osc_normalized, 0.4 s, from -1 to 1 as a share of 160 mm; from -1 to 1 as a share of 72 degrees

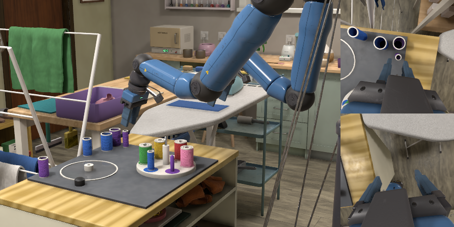R 474 -313 143, 35 -1 -94, -1 -100 0, 94. L 676 5 108, 33 -3 -94, -9 -100 0, 31. Base. Camera -383 1543 604, 48 -84 -24, -87 -50 -1

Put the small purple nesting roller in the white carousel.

[0.000, 0.000, 0.000, 0.000, 0.000, 0.000, -1.00, 0.089, -0.022, -0.071, 0.000, 0.000, 0.000, 0.34, 0.000, 0.000, 0.000]
